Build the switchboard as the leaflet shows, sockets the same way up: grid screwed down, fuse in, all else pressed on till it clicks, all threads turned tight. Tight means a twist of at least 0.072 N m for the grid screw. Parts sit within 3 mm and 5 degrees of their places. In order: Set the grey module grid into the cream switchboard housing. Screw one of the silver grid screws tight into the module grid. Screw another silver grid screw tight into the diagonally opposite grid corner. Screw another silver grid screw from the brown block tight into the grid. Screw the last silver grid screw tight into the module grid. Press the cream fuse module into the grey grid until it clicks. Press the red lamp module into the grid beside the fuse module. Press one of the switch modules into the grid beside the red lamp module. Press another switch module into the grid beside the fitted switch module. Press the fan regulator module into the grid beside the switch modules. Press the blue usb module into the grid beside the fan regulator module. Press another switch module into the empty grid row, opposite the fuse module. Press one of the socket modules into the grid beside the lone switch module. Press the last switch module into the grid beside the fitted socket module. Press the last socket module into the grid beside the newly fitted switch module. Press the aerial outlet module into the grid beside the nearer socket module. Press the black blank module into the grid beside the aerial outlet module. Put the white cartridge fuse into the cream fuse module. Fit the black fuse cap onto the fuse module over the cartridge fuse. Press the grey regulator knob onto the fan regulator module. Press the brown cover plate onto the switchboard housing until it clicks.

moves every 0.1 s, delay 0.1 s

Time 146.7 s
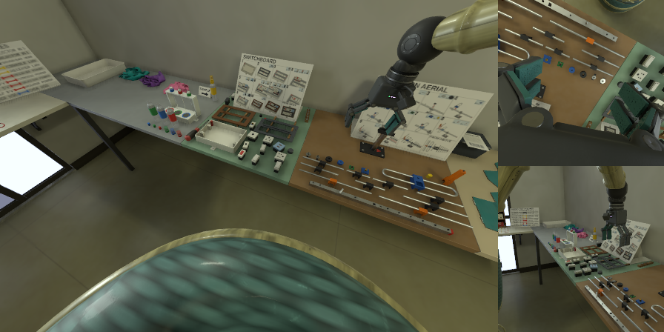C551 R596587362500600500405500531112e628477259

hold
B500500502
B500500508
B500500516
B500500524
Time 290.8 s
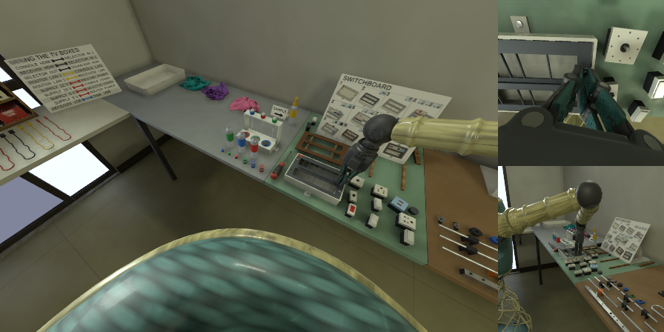C551 R592638346490599492552499414008e668534264

R497500508501550500500e499493496
R498500508501550500500e498492497
R500500508501549500500e496489498
R501500508501548500500e496489498
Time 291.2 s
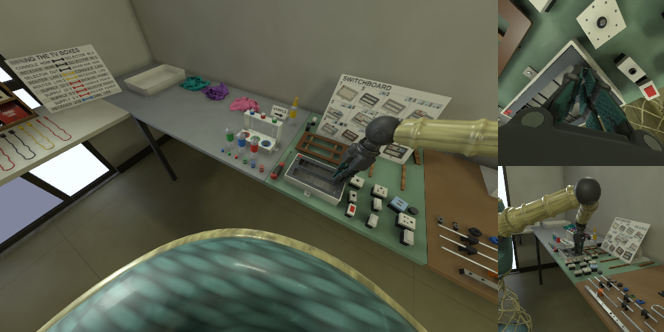C551 R592638349488599502480499402008e667530263

R503500507500547500500e495489500
R504500507500547500500e494487501
R505500506500548500500e493486503
R506500505501548499500e492485504
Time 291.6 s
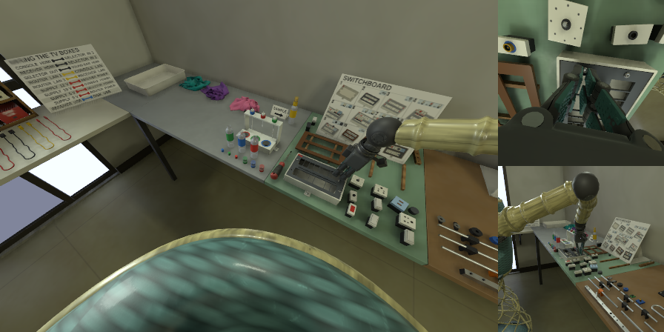C551 R593638352492599509421500438008e664525263

R507500504500547499500e491484505
R507500502500547500500e490485505
R508500501500548500500e490485506
R508501499500548500500e490486506
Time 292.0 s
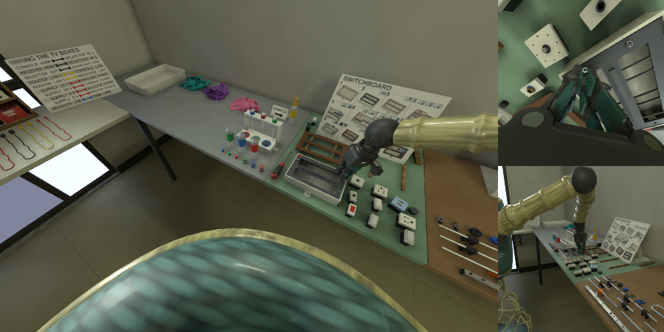C551 R596638353501599512400501504008e660518266

R507501498500548500500e489487507
R507501497500549499500e489488508
R506501495500550499500e489488509
R505501494501550500500e489488508
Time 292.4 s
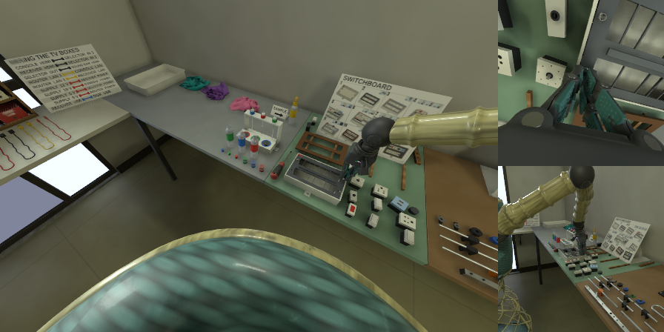C551 R600637352510599508428501569008e656513269

R504501493501551500500e489488508
R503501492500553500500e488489509
R501501491500554500500e488489509
R499501491500554499500e487489509
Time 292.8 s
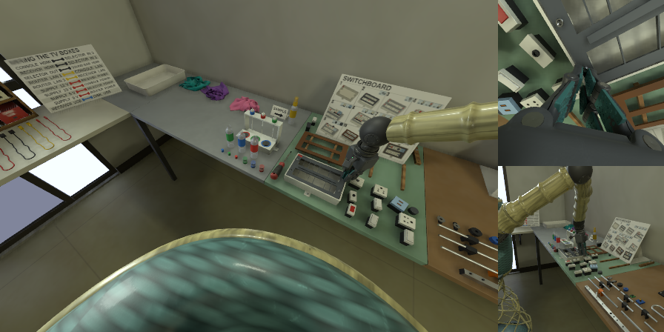C551 R601638348513599500498500600008e651508272

R497501491500555499500e487489509
R496501492500551500500e488490507
R497501495500531500500e492494505
R498501498499511500500e497499503
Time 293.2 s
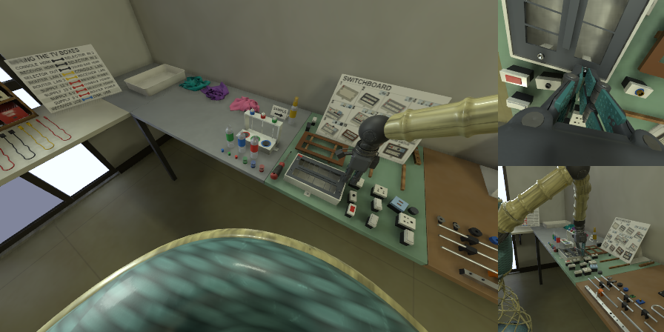C551 R600638345511599492561500580008e647504274

R499501500
hold
R499501500500499500510
R499501500500499500507
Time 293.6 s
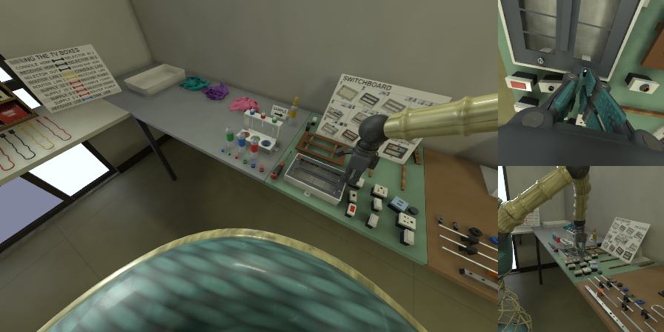C551 R600638345511599491562500578011e647504274

hold
hold
R500500501500495500500
R502500504500475500500e505505498
